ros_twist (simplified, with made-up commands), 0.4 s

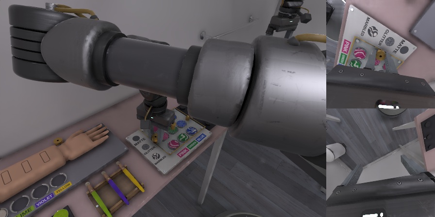R 506 -280 229, 0 0 -100, 0 100 0, 110. L 421 310 39, 0 0 -100, 83 55 0, 25. Base. Camera 20 497 521, 69 -36 -63, -45 -89 2

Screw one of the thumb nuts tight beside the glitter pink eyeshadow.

right_twist: {linear: {x: 0.000, y: 0.000, z: 0.000}, angular: {x: 0.00, y: 0.00, z: 0.00}}
right_gripper: {position: 0.110}
left_twist: {linear: {x: 0.001, y: -0.001, z: 0.000}, angular: {x: 0.00, y: 0.00, z: -2.21}}
left_gripper: {position: 0.017}
cmd_vel: {linear: {x: 0.000, y: 0.000}, angular: {z: 0.000}}
